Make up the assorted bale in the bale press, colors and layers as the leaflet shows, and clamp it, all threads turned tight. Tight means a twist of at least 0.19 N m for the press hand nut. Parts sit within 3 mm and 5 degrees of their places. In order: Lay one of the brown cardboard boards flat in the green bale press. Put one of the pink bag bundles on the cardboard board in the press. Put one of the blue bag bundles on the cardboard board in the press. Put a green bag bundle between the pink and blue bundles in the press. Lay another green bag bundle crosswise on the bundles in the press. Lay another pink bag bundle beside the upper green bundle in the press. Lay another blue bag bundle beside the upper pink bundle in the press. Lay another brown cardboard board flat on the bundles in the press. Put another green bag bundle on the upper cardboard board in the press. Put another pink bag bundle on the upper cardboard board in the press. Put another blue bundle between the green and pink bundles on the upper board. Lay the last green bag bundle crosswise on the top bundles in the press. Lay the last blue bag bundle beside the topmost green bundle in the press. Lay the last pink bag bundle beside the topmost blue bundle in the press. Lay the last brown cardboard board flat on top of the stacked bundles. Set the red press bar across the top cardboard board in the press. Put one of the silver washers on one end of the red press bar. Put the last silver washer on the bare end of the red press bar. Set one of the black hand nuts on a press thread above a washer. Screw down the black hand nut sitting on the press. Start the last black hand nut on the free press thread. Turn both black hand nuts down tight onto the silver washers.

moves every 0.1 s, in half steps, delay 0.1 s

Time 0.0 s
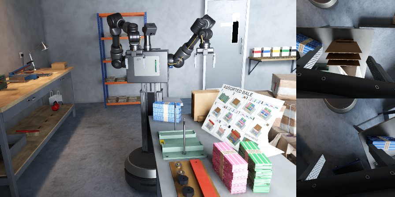C515 R482561677500600500599500485110e443476735 L600561661500600500599500485110e616487724

hold
R500496500 L500496500
R500488500e500488500 L500488500e500488500
R500476500e500476500 L500476500e500476500
R498464501e499462498 L498464501e502462499
R499454503e500454500 L499454503e500454500
R498444501e500448504 L499442503e496448502
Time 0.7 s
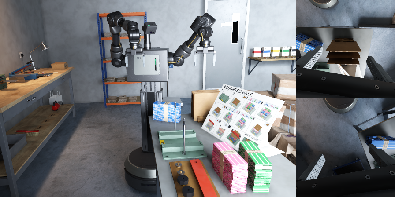C515 R482557677500600500599500485110e443472735 L600557661500600500599500485110e616483724

R500440500e503450505 L500440500e495446503
R500446500e501452502 L500444500e496450502
R500450500e500452500 L500452500e498452501
R500454500e500452500 L500454500e500454500
R500454500e500454500 L500456500e502454499
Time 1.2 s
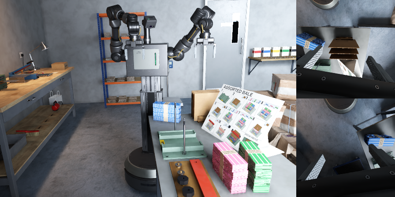C515 R481544677500600500599500485110e444460736 L600543662500600500599500485110e615470724

R500454500e500454500 L500454500e500454500
R500454500e500454500 L500452500e500454500
R498456501e499454498 L500454500e500454500
R498454501e499452498 L498454501e502454499
R500452500e500452500 L498452501e500452500
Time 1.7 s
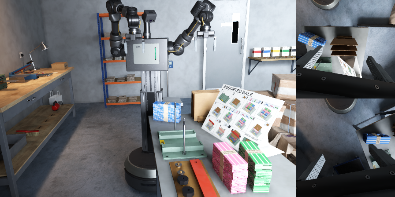C515 R482533677500600500599500485110e444449736 L600532661500600500599500485110e615459724

R500452500e500452500 L500452500e500452500
R501454502e500452500 L500452500e500452500
R499452503e500452500 L500454500e502454499
R500452500e500452500 L498452501e500452500
R500454500e500452500 L500454500e502454499
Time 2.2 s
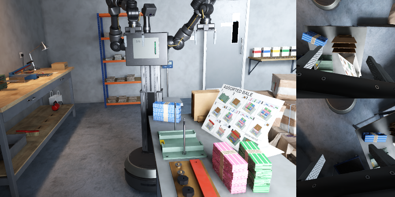C515 R482521677500600500599500485110e444437736 L600521661500600500599500485110e615448724

R500462500e500454496 L500460500e504456498
R498472501e497462495 L500472500e508466498
R500484500e498478496 L500486500
hold
L500498500
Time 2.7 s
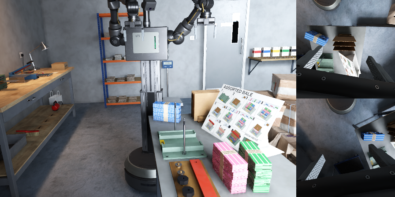C515 R481513677500600500599500485110e443427735 L600513662500600500599500485110e616439723

hold
hold
hold
B500500499
B502500494
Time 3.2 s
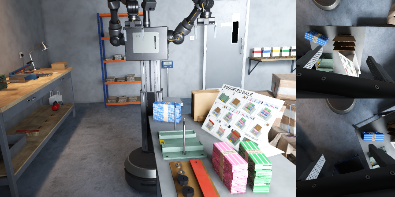C515 R482513677500600500599500485110e444428735 L600513662500600500599500485110e616439723

B505500485
B508500474
R494502496 L493500495 B510500464
B513499456
B515499448
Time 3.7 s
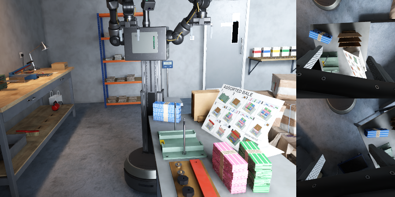C515 R472513676500600500597500477110e440428737 L588513651500600500597500477110e611439713

B517499442
R496500502 B520499435
L498500501 B522499428
L496500497 B523498423
R495500498 B523498420
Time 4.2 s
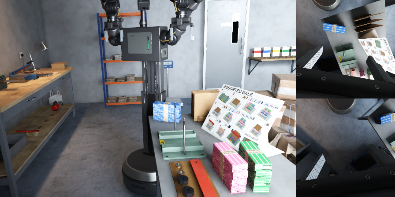C515 R444513677500600500589500455110e427427744 L551513625500600500589500455110e589439682

B524498419
B525498419
B525498417
B524498419
B524498420
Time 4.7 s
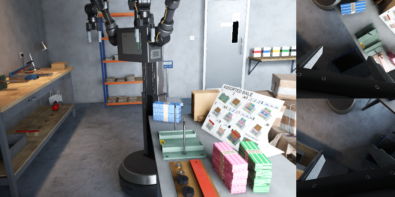C515 R408513689500600500571500430110e413427757 L495513606500600500571500430110e549439650

B522498426
B521498429
B519498435
B518499442
B516499448
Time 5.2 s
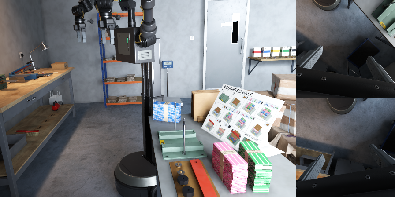C515 R382513707500600500550500414110e405427772 L444513605500600500550500414110e507439632

R504498500 B513499456
L504500500 B510499465
R504498498 B508499474
B505499485
R505498497 L506498499
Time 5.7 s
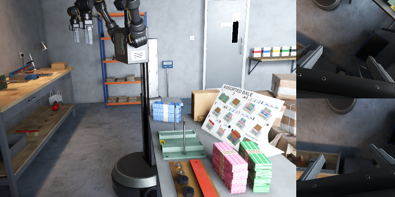C515 R371513718500600500538500408110e402427780 L419513609500600500538500408110e482439627

B502499501
B507499507
R500500500 B513499513
B518500520
B523500527
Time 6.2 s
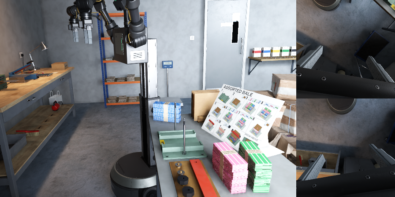C515 R370512715500600500540500408110e399428779 L419512607500600500540500408110e480439626

L496504496 B528500532
R500500496 B533501537
R503500496 B537501543
B542502548
L501500497 B546502551
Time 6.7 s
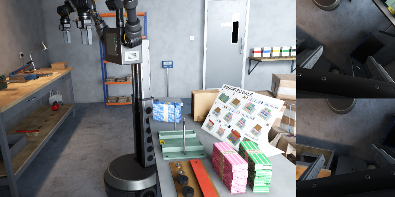C515 R359513695500600500550500413110e383428763 L421513594500600500550500413110e480439620

B550503555
B554503558
B558504562
R503500496 B561504564
B563505566
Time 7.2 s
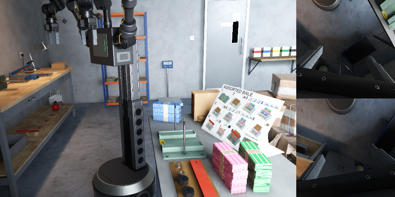C515 R348513659500600500567500425110e359428732 L430512572500600500567500425110e482439610

B567505569
B570506570
B572506571
B573506572
B574506571
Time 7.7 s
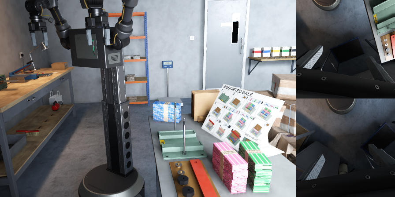C515 R346513611500600500584500445110e338428685 L447513548500600500584500445110e488439599

B577506574
B576506574
B576506574
B577506576
B576506575
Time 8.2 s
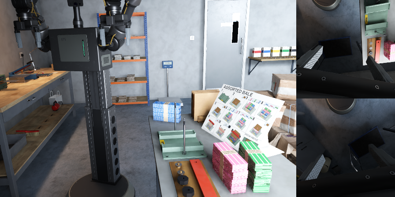C515 R357513559500600500596500471110e328428628 L472513527500600500596500471110e496439587

B576506574
B575506573
L504500503 B574506573
B572506571
B571506568
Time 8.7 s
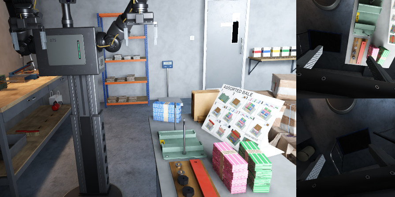C515 R382513513500600500600500498110e335428571 L501513514500600500600500498110e508439578

B568505564
B566505562
B562504559
L499498503 B559504556
B555504551
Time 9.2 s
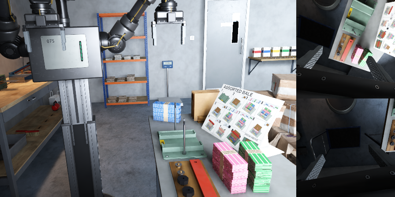C515 R414513479500600500597500523110e355428523 L529513509500600500597500523110e520439574

B551503547
B548503542
B543502537
R496498502 B539502534
L496498502 B535501529
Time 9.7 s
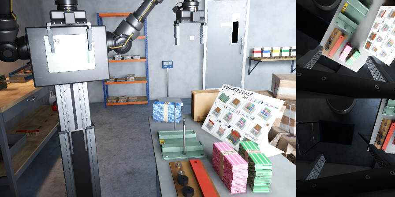C515 R443513460500600500591500540110e377428492 L551513511500600500591500540110e530439573

B531501525
B525501519
B520500515
R495498503 L496498502 B515500510
B510500507
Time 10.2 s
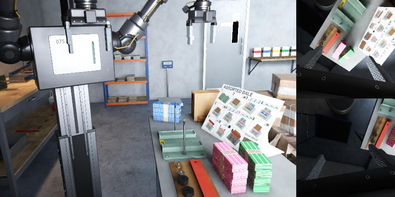C515 R459513452500600500587500549110e392428476 L562513512500600500587500549110e536439572

B505500505
hold
hold
hold
hold
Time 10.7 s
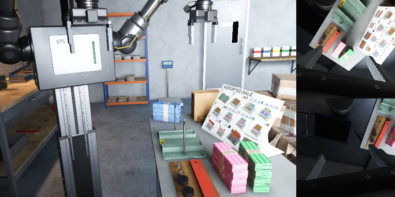C515 R460513450500600500587500549110e394428473 L562513511500600500587500549110e537439570

hold
hold
hold
R498500501
hold
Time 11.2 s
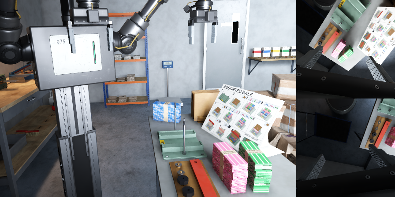C515 R461513450500600500587500550110e394428473 L563513512500600500587500550110e537439571

hold
hold
B500500501
B500500505
B501500513
B501500523
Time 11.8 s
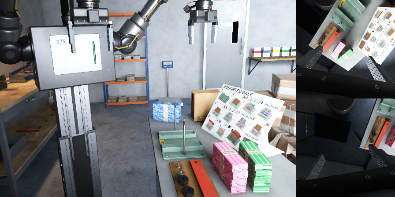C515 R461513451500600500587500550110e395428473 L563513513500600500587500550110e537439571

L502500504 B502500533
B502500541
R504500503 L503500505 B503500550
R504500503 B503500556
B504500562
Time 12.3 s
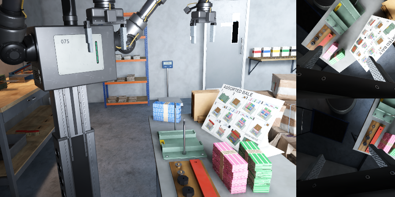C515 R474513457500600500579500561110e406428471 L567513532500600500579500561110e534439587

L498500501 B504500569
B504500573
L499500503 B504500578
B504500581
B504501585
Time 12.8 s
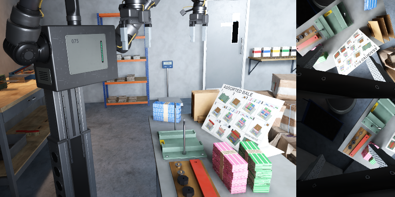C515 R498513475500600500562500579110e428428471 L569513571500600500562500579110e523439616

R499500503 B504501585
B504501583
B504501582
B504501581
B504501576
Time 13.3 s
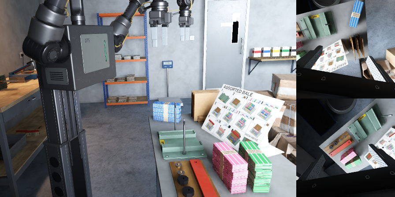C515 R519513504500600500534500594110e454428478 L557513617500600500534500594110e499439645

B504501573
R499498498 B504501568
B503501561
B503501555
R498500496 B502501547
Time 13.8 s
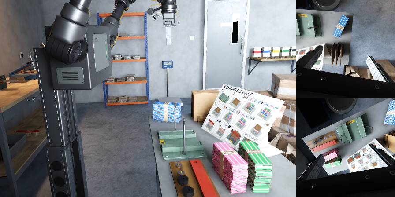C515 R529513533500600500509500600110e473428491 L537513652500600500509500600110e474439664

L500498496 B502501539
B501501531
R500500496 B501501522
L503500496 B500501512
R500500496 L503500496
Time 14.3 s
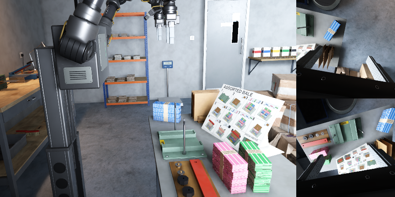C515 R531513548500600500496500600110e482428499 L523513666500600500496500600110e459439670

hold
hold
hold
hold
hold
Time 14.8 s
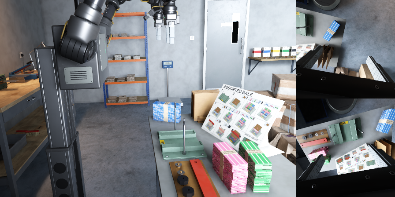C515 R531513547500600500495500600110e482428499 L523513666500600500495500600110e459439670

R506512490503516501460 L493510521496502496460 B500500500
R515528477507536501460 L484522544491502491460
R524550459513564503460e563530424 L474536573487504487460
R532562448516582505500e584548396 L467544590485504483460
R539574438519598506500e591564381 L463548601483506479460e419560576
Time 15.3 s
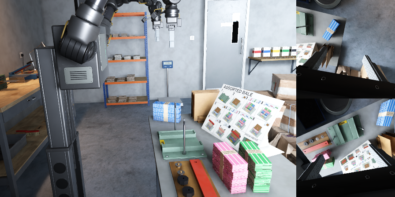C515 R534518544500600504516496599110e487430492 L520516674505600495496505600082e453443678

R545580433518606509500 L463550601483506479460e421562566
R544582431517610512467 L464550598483506479469e431568559
R543580429517610512500e559584395 L464554594483506479500
R541580430516610514500 L468568588483508479500
R540578433515610517500 L474584573483512479500
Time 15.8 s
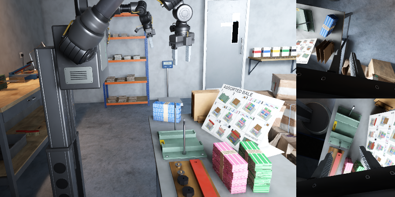C515 R544537528502598519586489550067e506447466 L512528698521596479504520598022e435460695

R543580434512610521500 L483602551484518481500
R543578434512610521500 L491614531485520483500
R542578432511610521500e517566445 L497620513488522484500
R542576432509610522500 L503620501489522483500
R542576432509610522500 L504620491489524483500
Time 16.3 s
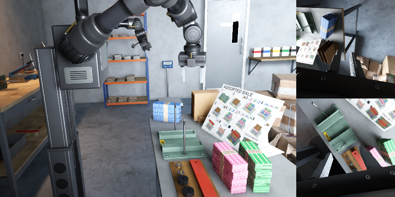C515 R554556512507596526592503461067e513466447 L508553709531587463521532592022e429483705

R540574433506606521500e514582457 L505616488490526485500
R533564441504590518500 L512594479493526486500
R526550454503572514500 L519566471496526487500e529546504
R522540462502560513500 L522548467496524487500e528520502
R520540463502558513500 L520542463496526487500
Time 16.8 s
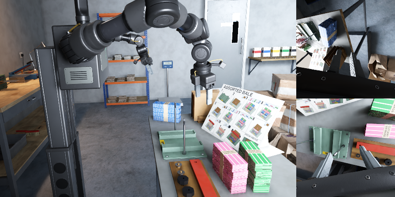C515 R563572498511597523535518408067e516482439 L510577705532580449545534583022e434501709

R522546458501566515500 L531530449497530486500
R525552452501576515500 L542520432500536482500
R532562444500588518500 L553514413502544481500
R537572435496600520500 L560508401501548479500
R540576431495606521500e520552517 L566504394503552479500
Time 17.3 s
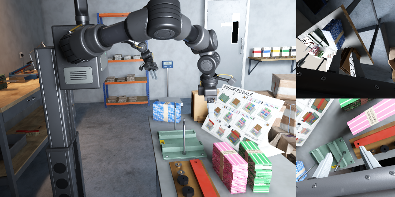C515 R568583487511598518476520405067e518492437 L518584692527575440569528566022e445498708

R538578428492610520500 L567502393504556476500
R535572431490606516500 L569502396507558474500
R533568437488600517500 L571502400511560472500
R527556446491582513500 L572502402515562472500
R518542460492562511500 L575502405517564471500
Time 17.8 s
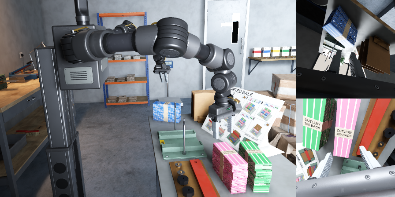C515 R577601471504600505409506458067e523506444 L534585667512574434596510528022e471493699

R510524475496538504500 L577500408519564471500
R504512491 L578500410520566468500
R501502497 L578502414524568468500
L577502426525564470500
L554500455519542479500
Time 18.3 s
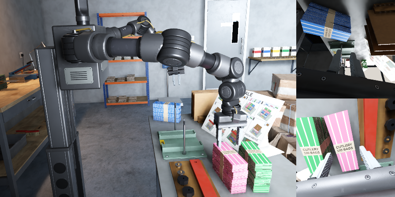C515 R580607465500600501401500488067e526512449 L553586645497583445595485472022e498487678

L524500481
hold
hold
hold
hold
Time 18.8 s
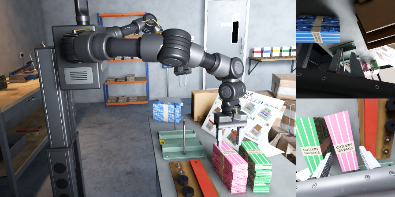C515 R580607465500600500401500487067e526512449 L560586639495588453586480454022e505485668

hold
R503502496 L503498496
R503502496 L501498497
hold
hold
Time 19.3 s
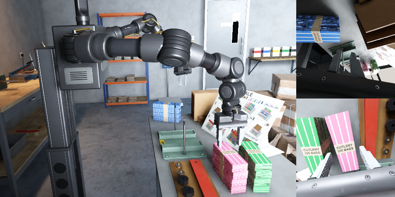C515 R580607465500600501401500487067e526512449 L560586639495588452586480454022e505485668

hold
hold
hold
hold
L500496504499500498500
